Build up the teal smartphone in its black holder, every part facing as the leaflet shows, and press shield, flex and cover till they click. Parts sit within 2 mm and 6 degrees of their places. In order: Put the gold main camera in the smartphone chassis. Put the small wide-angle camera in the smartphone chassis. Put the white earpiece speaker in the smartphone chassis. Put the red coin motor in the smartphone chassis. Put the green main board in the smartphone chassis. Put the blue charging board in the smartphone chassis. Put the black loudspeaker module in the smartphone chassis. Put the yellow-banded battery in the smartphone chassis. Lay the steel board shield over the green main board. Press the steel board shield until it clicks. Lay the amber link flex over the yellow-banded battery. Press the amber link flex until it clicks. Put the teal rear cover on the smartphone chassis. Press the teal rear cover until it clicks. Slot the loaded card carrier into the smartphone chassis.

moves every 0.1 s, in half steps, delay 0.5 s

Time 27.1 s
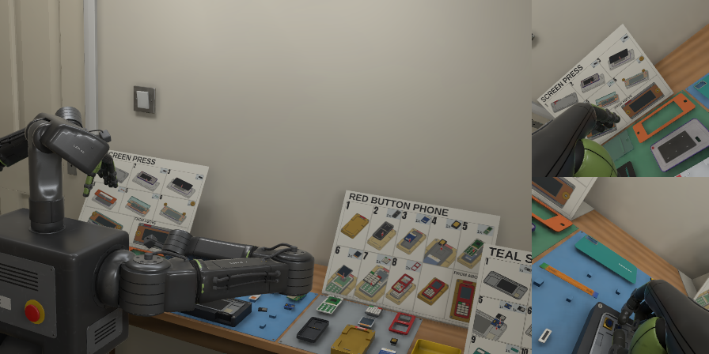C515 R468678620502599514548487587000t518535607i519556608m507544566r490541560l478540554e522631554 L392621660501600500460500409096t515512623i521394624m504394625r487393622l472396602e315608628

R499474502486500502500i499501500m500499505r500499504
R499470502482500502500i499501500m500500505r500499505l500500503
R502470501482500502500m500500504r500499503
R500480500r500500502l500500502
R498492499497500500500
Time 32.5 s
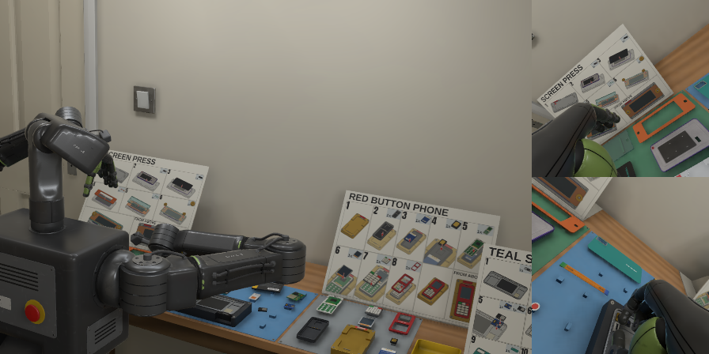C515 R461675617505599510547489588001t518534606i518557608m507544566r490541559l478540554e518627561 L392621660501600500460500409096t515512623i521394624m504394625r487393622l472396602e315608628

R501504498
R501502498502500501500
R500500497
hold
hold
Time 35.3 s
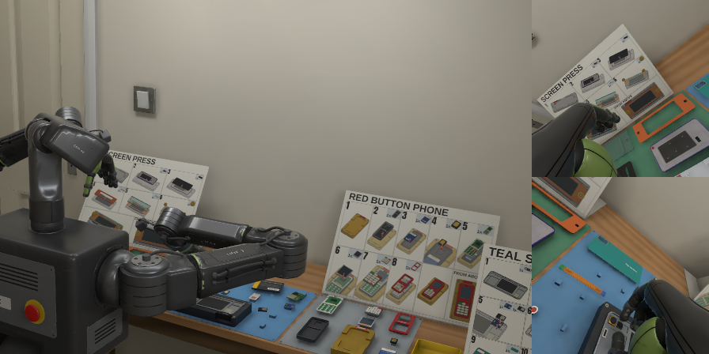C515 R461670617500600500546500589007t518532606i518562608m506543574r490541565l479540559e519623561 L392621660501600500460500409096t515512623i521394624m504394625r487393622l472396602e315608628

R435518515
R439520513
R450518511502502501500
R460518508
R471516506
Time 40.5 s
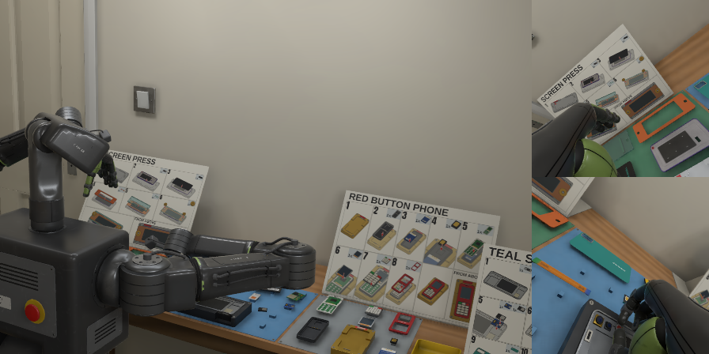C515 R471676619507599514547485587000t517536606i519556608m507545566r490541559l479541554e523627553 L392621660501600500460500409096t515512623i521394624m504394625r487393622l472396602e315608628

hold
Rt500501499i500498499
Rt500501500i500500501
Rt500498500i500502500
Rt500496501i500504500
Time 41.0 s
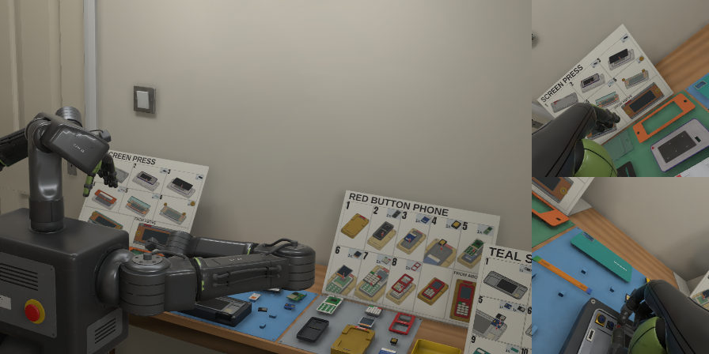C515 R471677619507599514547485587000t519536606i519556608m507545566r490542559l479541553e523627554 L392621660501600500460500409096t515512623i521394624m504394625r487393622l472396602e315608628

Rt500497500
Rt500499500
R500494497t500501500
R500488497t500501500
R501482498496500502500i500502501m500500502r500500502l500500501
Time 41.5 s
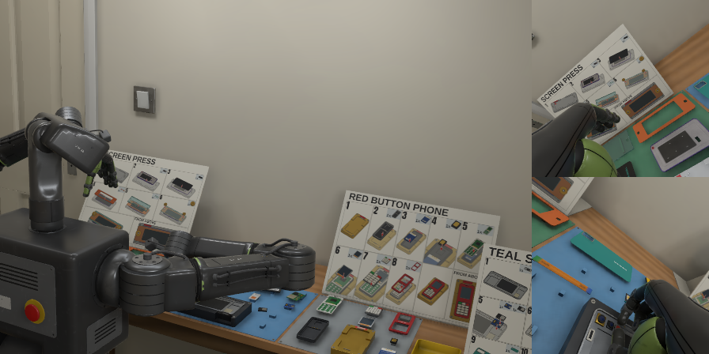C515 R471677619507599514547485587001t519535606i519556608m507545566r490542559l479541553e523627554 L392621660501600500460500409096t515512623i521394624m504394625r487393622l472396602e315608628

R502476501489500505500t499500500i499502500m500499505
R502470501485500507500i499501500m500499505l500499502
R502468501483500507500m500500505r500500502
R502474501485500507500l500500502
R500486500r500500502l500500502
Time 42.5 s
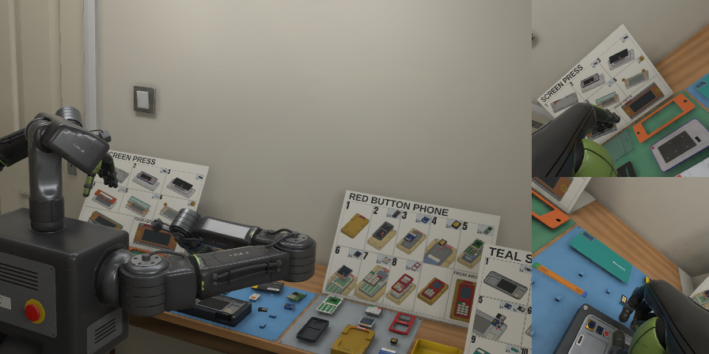C515 R471670619500600500547500588004t518533606i518561608m507544573r490542562l478540556e523622554 L392621660501600500460500409096t515512623i521394624m504394625r487393622l472396602e315608628

R537496507500528500500i499509500m500500501r500499501l501499501
R543498509500532500500
R544502507500536500500
R544504507500538500500
R543504509500536500500
R543502509501536498500
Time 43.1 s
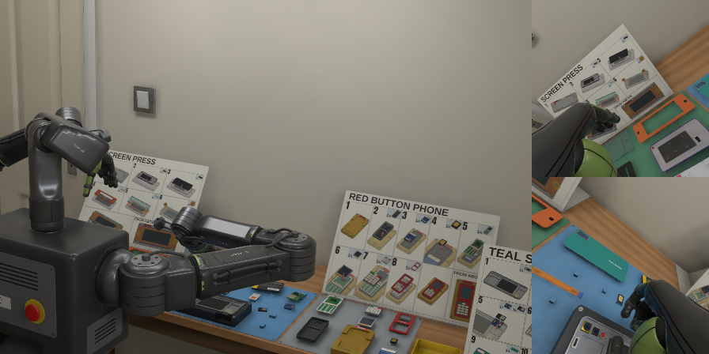C515 R473669619500600500553500585018t517524606i517570607m507544574r490541565l478540559e523622554 L392621660501600500460500409096t515512623i521394624m504394625r487393622l472396602e315608628

R543502509501536498500
R543504509500536500500
R544504507500536500500
R544504507500536500500
R543504509500536500500e492486511
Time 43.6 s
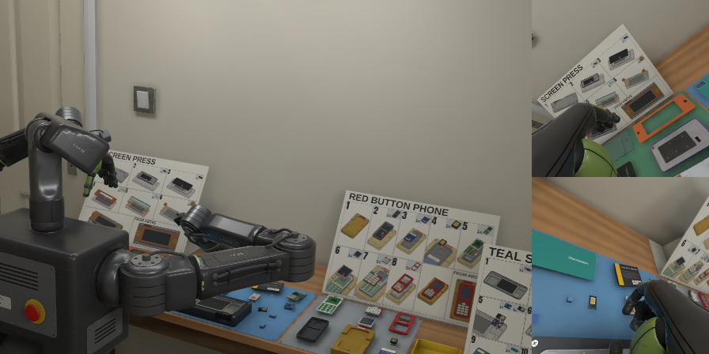C515 R485670621500600500578500563022t517521606i517573608m507544574r490540566l479539559e523622554 L392621660501600500460500409096t515512623i521394624m504394625r487393622l472396602e315608628

R543504509498536499500e491476513
R543502509501536498500e490478515
R544504507501536498500e490480515
R544508507500534500500e489478512
R543506509500534500500e486480517
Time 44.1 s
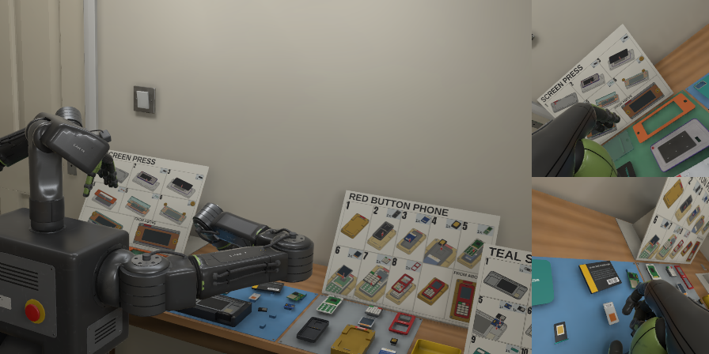C515 R498672624500600500595500533022t517521606i517573608m507544574r490540566l479539559e522623556 L392621660501600500460500409096t515512623i521394624m504394625r487393622l472396602e315608628

R541504507500536500500e486484517
R541502507500536500500e484492523
R544506507501536498500e486502520
R544508507501536498500
R544508507500536500500
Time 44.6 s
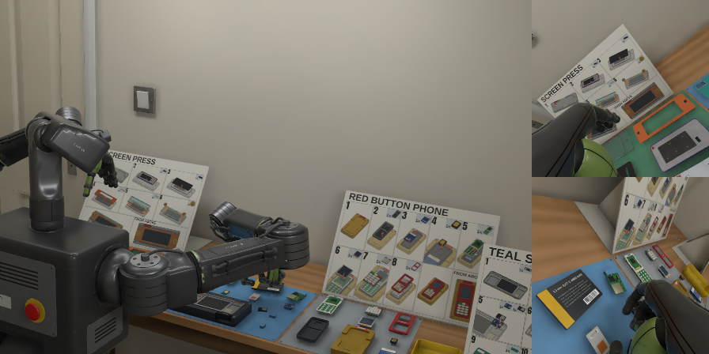C515 R510674626500600500600500499022t517521606i517573608m507544574r490540566l479539559e519617559 L392621660501600500460500408096t515512623i521394624m504394625r487393622l472396602e315608628

R543508509500536500500
R539508508500534500500
R533508506500528500500
R522506503501518498500
R510502500501508498500
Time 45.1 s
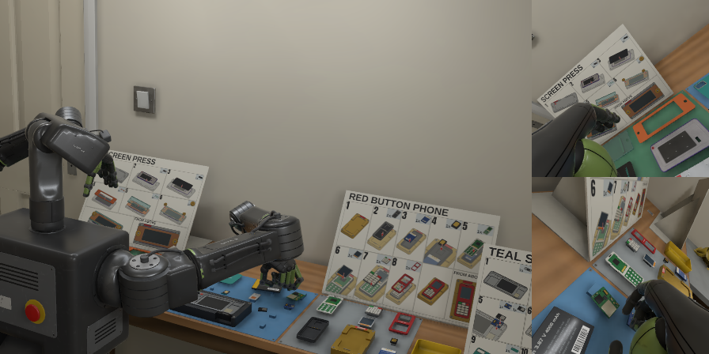C515 R522676629500600500594500465022t517521606i517573608m507544574r490540566l479539559e515616565 L392621660501600500460500409096t515512623i521394624m504394625r487393622l472396602e315608628

hold
hold
R500506497
R497514498
R497516498
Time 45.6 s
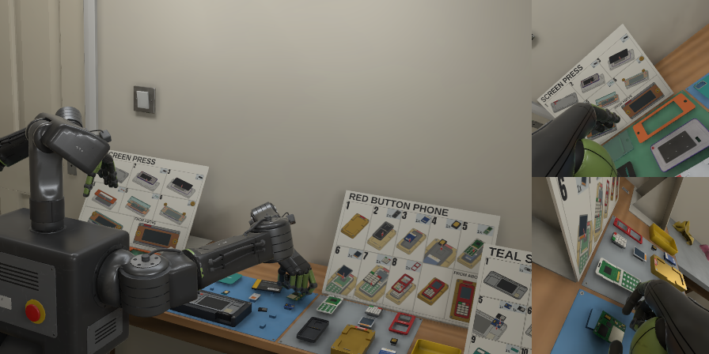C515 R531678631500600500580500440022t517521606i517573608m507544574r490540566l479539559e511620571 L392621660501600500460500409096t515512623i521394624m504394625r487393622l472396602e315608628

R500512497
hold
hold
hold
Rt500505500i500495500
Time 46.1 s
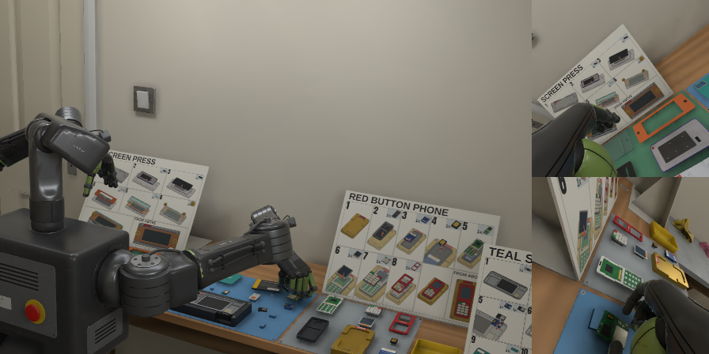C515 R531681631500600500580500440022t517521606i517573608m507544574r490540566l479539559e510621571 L392621660501600500460500409096t515512623i521394624m504394625r487393622l472396602e315608628

hold
Ri500495500
Rt500498500i500499500
Rt500500499i501497498m500500499l500500499
Rt500501499i501497498m500500497r500500497l500500497
R497494498t500503499i501496499
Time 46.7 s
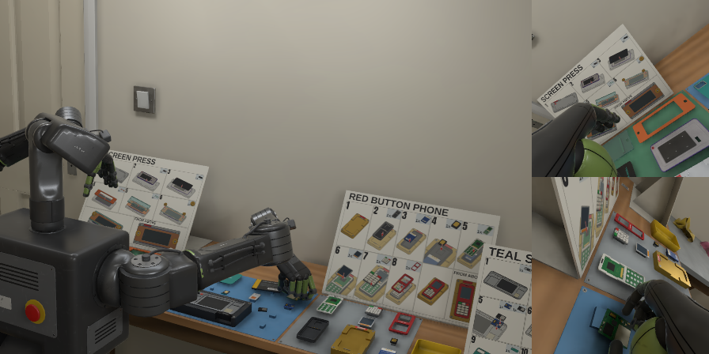C515 R531682631500600500580500440019t517524606i517570608m507544574r490540566l479539559e511622571 L392621660501600500460500409096t515512623i521394624m504394625r487393622l472396602e315608628

R491488496m500500497r500500497l501501497
R483484493i500496499m500500497r500500497l501501498
R475482490m500500497l500501498e501478496
R467482488499498502500m500500497r500501498l500501498e498468496
R459484485498496503500e498470496
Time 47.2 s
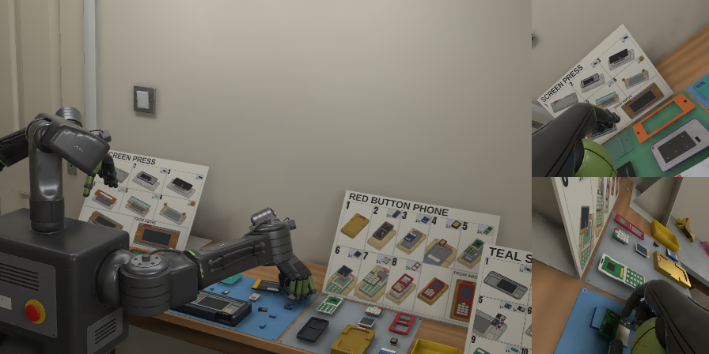C515 R531682631500600500580500440018t517524606i517568607m507544572r490540564l478539558e511622571 L392621660501600500460500409096t515512623i521394624m504394625r487393622l472396602e315608628

R451486482498496503500e497470498
R444488479499496502500e494466498
R437488477499494502500e491462499
R430488474498494503500e488466503
R423486474497494505500e488472503
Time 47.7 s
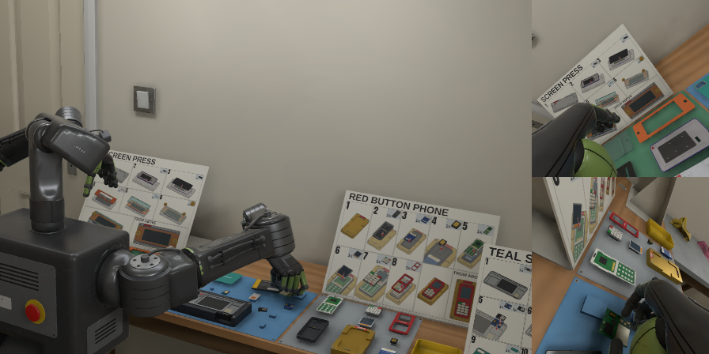C515 R525678629499600500581500441018t517524607i517569608m507544568r490541560l478541554e511617570 L392621660501600500460500409096t515512623i521394624m504394625r487393622l472396602e315608628

R417490472497494505500e483472507
R412492472497492505500e476466510
R409492469497492505500
R412492469498494503500
R418494471498494503500e470480518
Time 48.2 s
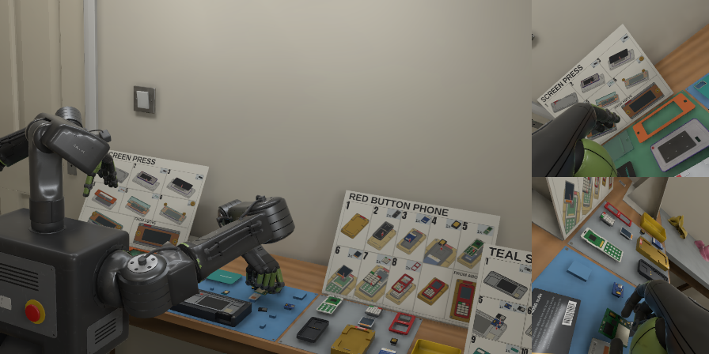C515 R507675624498600499584501445018t517524607i517569608m507544567r490541560l478541554e509607569 L392621660501600500460500409096t515512623i521394624m504394625r487393622l472396602e315608628

R425496474498494503500e463472518
R433498477498494503500e468482517
R444500479498494503500e477496515
R453502483498496503500e481500513
R462504485498498503500
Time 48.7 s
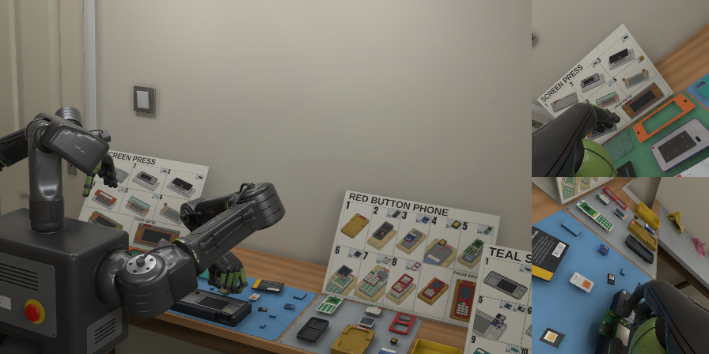C515 R483674616495600496587503451018t517524607i517569608m507544567r490541560l478541554e504601572 L392621660501600500460500409096t515512623i521394624m504394625r487393622l472396602e315608628

R469504488499498502500
R481504492
hold
R500500497
hold
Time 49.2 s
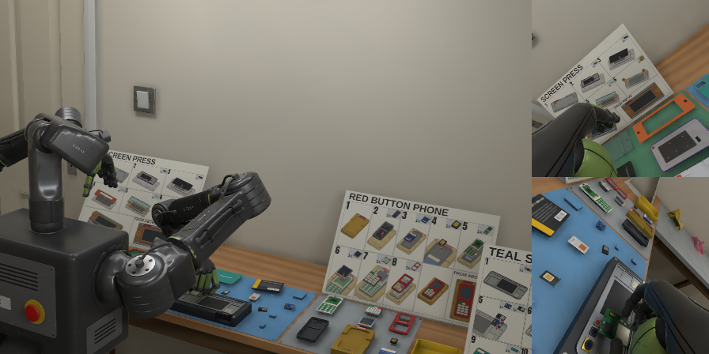C515 R467674612493600494589503455018t517524607i517569608m507544567r490541560l478541554e496597577 L392621660501600500460500408096t515512623i521394624m504394625r487393622l472396602e315608628

hold
R501500498497500500500
R501504498494502501500
R501506498494502501500
R501506498497502500500
R501504498497502500500
R501502498
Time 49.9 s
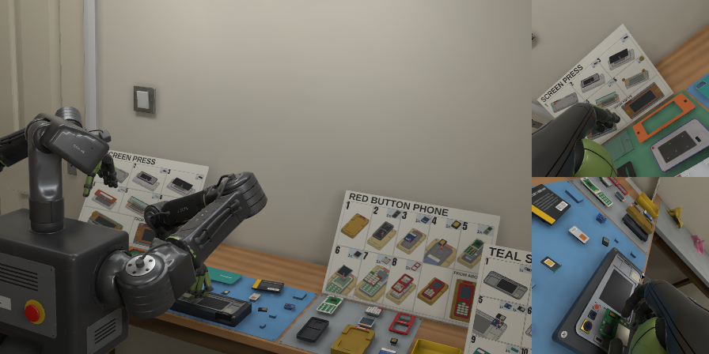C515 R463675610493600494590504456018t517524607i517569608m507544567r490541560l478541554e494597578 L392621660501600500460500409096t515512623i521394624m504394625r487393622l472396602e315608628

R502500497
R505500496
R504500498498500496500
R501500498496500495500
R500500500
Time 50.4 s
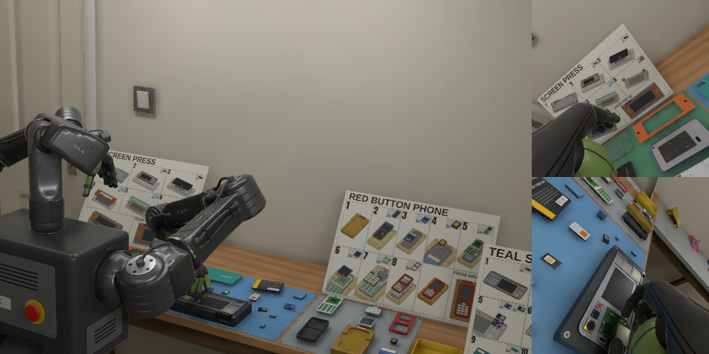C515 R463677610492599490589502454018t517524607i517569608m507544567r490541560l478541554e493599580 L392621660501600500460500409096t515512623i521394624m504394625r487393622l472396602e315608628

R502500501
hold
hold
hold
Rt500501499i501498499
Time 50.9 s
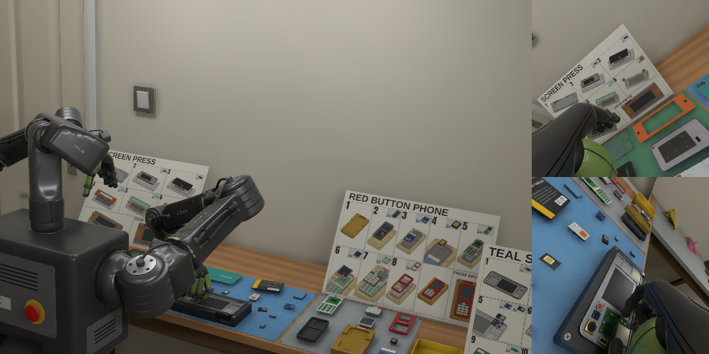C515 R463677610494599488589500454018t517524607i517569608m507544567r490541560l478541554e492600580 L392621660501600500460500409096t515512623i521394624m504394625r487393622l472396602e315608628

Rt501500500i500499500
Rt500498500i500502500
Rt499496500i499503500
hold
hold
R500496497501500498500i500501500
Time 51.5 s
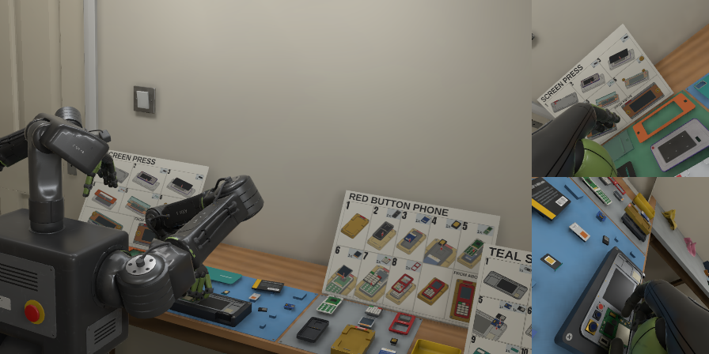C515 R463677610494599488589500454017t517524606i517569608m507544567r490541560l478541554e492600581 L392621660501600500460500409096t515512623i521394624m504394625r487393622l472396602e315608628

R500488497t501499501
R500482497504500498500i500501500
R501476496510500497500m500500503r500500502l500500502
R502472494513500495500t500501500m500499505r500499505l500500503
R501470496517500493500m500500505
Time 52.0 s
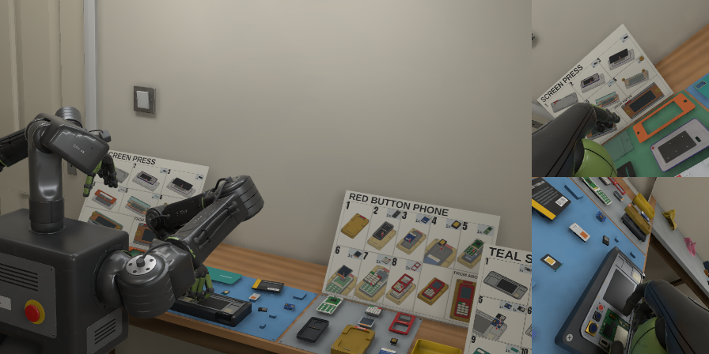C515 R463677610494599488589500454022t516521606i517572608m507544567r490541560l478541554e492600581 L392621660501600500460500409096t515512623i521394624m504394625r487393622l472396602e315608628

R501476496515500493500m500500504r500499503
R500486497507500497500i500499499r500500502l500500501
R501496498l500500501
hold
Rl500499501
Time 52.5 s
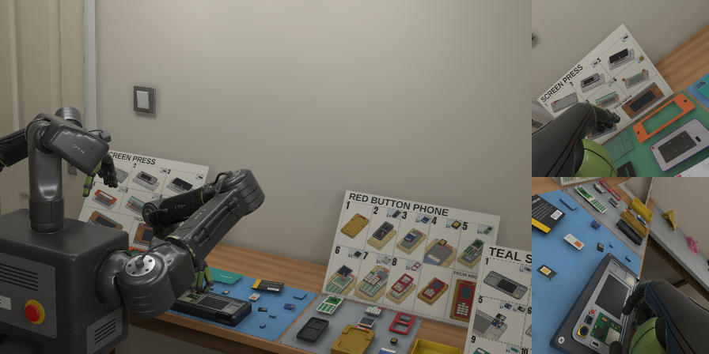C515 R463672610498600496589500454023t517521607i516573608m507543571r490540563l478541556e492596579 L392621660501600500460500409096t515512623i521394624m504394625r487393622l472396602e315608628

hold
R502498497500498500500t501504500i501496500l501499502
R518496498500488500500t500502499i500498499m500500499r500500499l501499501
R535496503500478500500t500503500i500497500m499500500r500500501l501499501
R545498503500470500500t500501500i500499500r500500499
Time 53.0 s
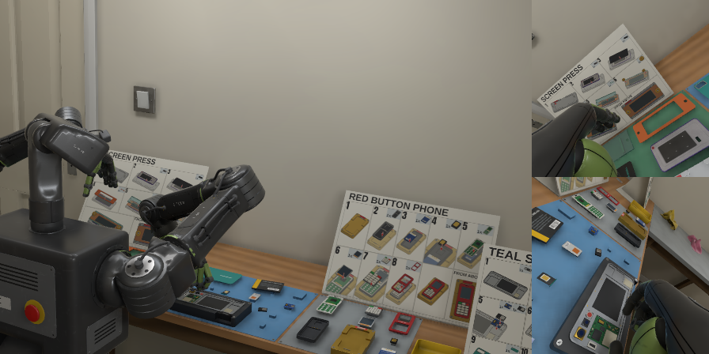C515 R463670610500600500589500454022t517522607i517572607m507544574r490540566l478541558e492593577 L392621660501600500460500409096t515512623i521394624m504394625r487393622l472396602e315608628

R548500502502466501500t500502500i500499501m500500501r500500501
R548500502503464500500t500500499i500498500m501500500r500500499
R548502502501464498500t500499500i500500501r500500501e533494467
R548504505500464500500t500501500i500498499m500500499r500500499l500500499e532494466
R548502505500464500500t500501501i500501500m499500500r500500501l500501500e537500462
R548502502501464498500i500501500r500501500l500501500
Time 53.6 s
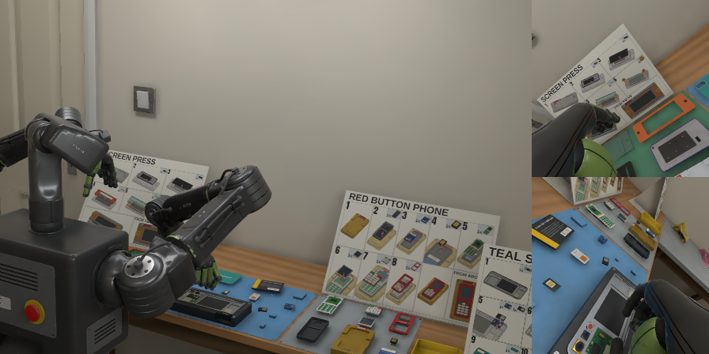C515 R468669611500600500594500465017t517525606i517569607m506544574r490540566l479539559e497593574 L392621660501600500460500409096t515512623i521394624m504394625r487393622l472396602e315608628

R548504502501464498500i500501500m500500501r500500501l500500501
R549504503500464500500r500500499
R549504503500464500500r500499500
R546504504503464500500
R546504504503466500500e538522446
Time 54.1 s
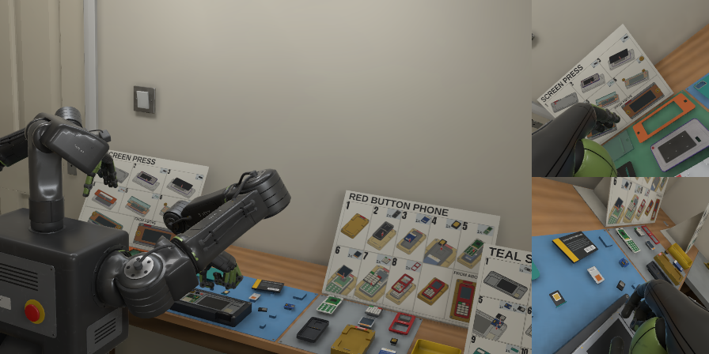C515 R483670612500600500600500502015t517526606i517568607m506544574r490540566l479539559e507592564 L392621660501600500460500409096t515512623i521394624m504394625r487393622l472396602e315608628

R548504502500464500500r500501500e541536443
R548506502500464500500e537534441
R546506504503464500500e535538441
R546504504503464500500e530544445
R548506505501464498500
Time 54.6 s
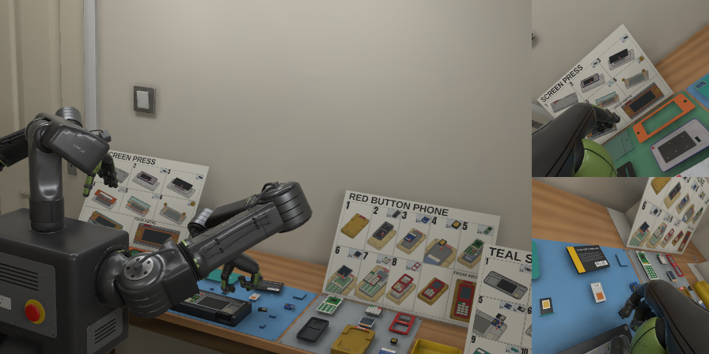C515 R496672614500600500593500536015t517526607i517569607m506544574r490540566l479539560e518595550 L392621660501600500460500409096t515512623i521394624m504394625r487393622l472396602e315608628

R548506505500464500500
R546506504500464500500e515528452
R546506504502464501500e512534459
R545506503502466501500e510528463
R545506503501466498500
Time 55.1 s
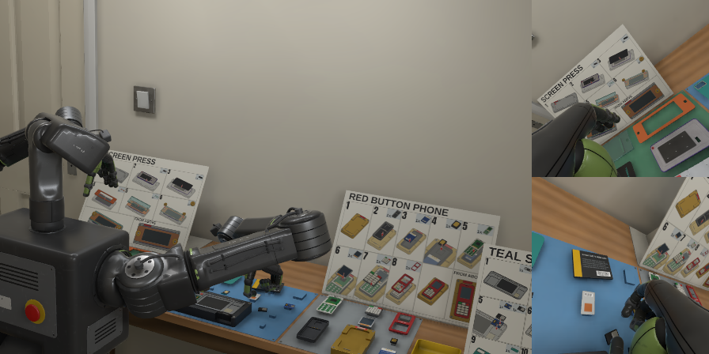C515 R509674615500600500576500565015t517526607i517569607m506544574r490541566l479539560e527604534 L392621660501600500460500409096t515512623i521394624m504394625r487393622l472396602e315608628

R539508503501470498500
R529508504501476498500
R514504500
hold
hold
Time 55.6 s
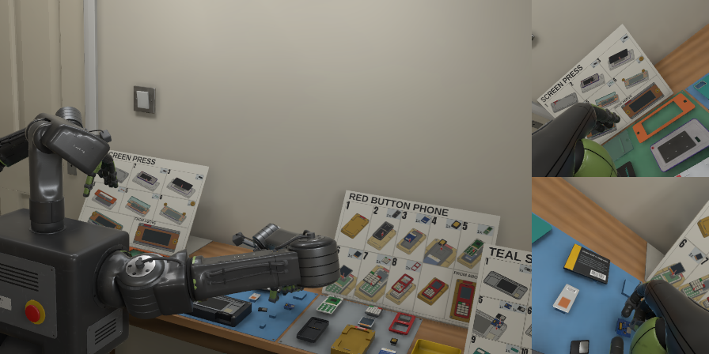C515 R522677616499600500550500587015t517526607i517569607m506544574r490541566l479539560e531612522 L392621660501600500460500409096t515512623i521394624m504394625r487393622l472396602e315608628

hold
hold
hold
R498498499500498500500
hold
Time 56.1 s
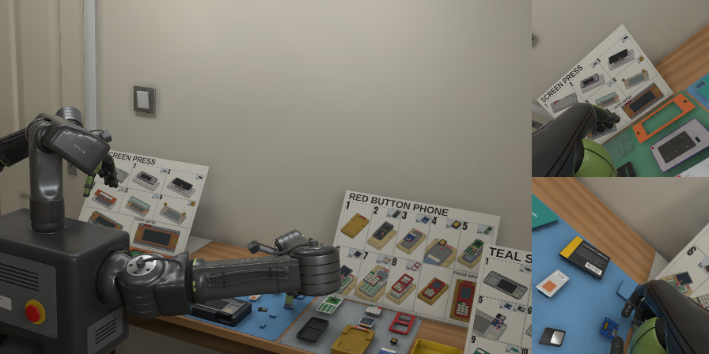C515 R529679617500600500534500594015t517526607i517569607m506544574r490541566l479539560e531614520 L392621660501600500460500409096t515512623i521394624m504394625r487393622l472396602e315608628

hold
R497506500
R496516499
R496516499
R498512499
R498506499
hold
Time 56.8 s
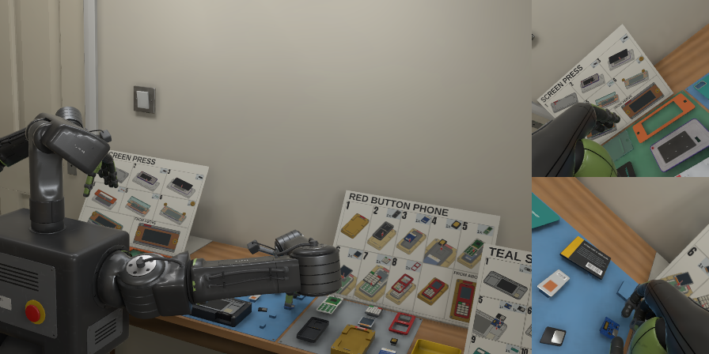C515 R529679617500600500534500594015t517526607i517569607m506544574r490541566l479539560e532614520 L392621660501600500460500409096t515512623i521394624m504394625r487393622l472396602e315608628

R498498499
hold
Rt501505499i501495500
hold
hold
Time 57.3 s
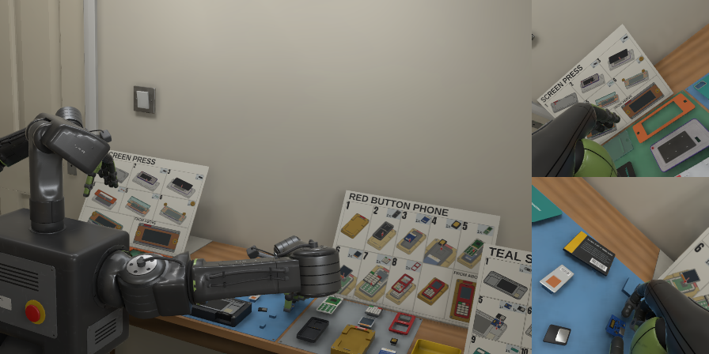C515 R529682617500600500534500594015t517526607i517569607m506544574r490541566l479539560e532615521 L392621660501600500460500409096t515512623i521394624m504394625r487393622l472396602e315608628

Rt500499500i499500500
Ri500498499m500500499r500500499l500500499
Rt500500499i500497499m500500497r500500497l501500497
R498496499t500502499i500497499
R495490497i500497499m500500497r500500497l501500497
R491482496m500500497r500500497
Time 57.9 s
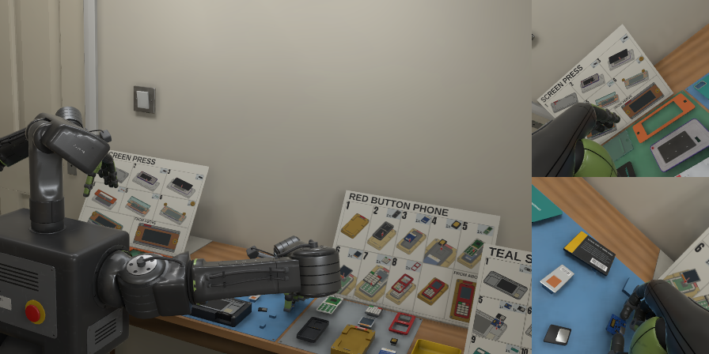C515 R529682617500600500534500594010t517530606i518565608m506544574r490541566l479539560e532615521 L392621660501600500460500409096t515512623i521394624m504394625r487393622l472396602e315608628

R483478493498502499500m500500497r500500497l500500498
R474478489497504498500m500500497l500501498
R464480484496504495500r500501498
R457482481497504493500
R450484477497504493500
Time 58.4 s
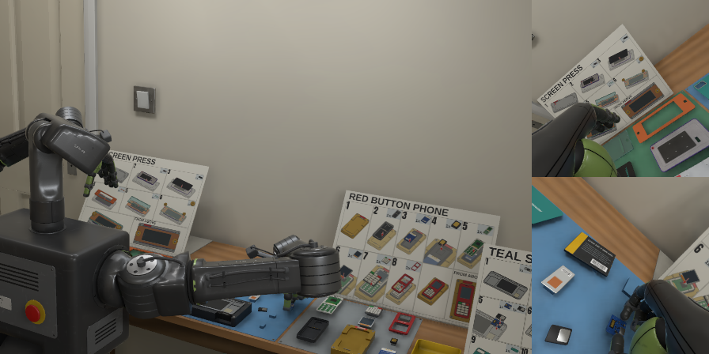C515 R528681617500600500534500594010t518529606i518564607m506544571r490540563l479539557e532615520 L392621660501600500460500409096t515512623i521394624m504394625r487393622l472396602e315608628

R444486475495504494500
R438486473493504493500e494478518
R434488472493506493500
R435492471493506493500
R440494474495506494500
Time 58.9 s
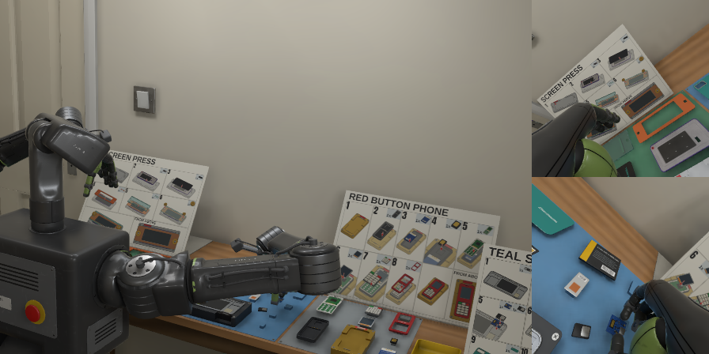C515 R519676613504600498537500593010t518529606i518564607m506544567r491541560l479540554e531613520 L392621660501600500460500409096t515512623i521394624m504394625r487393622l472396602e315608628

R447498477496504495500
R456502479496504495500
R467504484495502497500
R475506490497502498500
R487504493
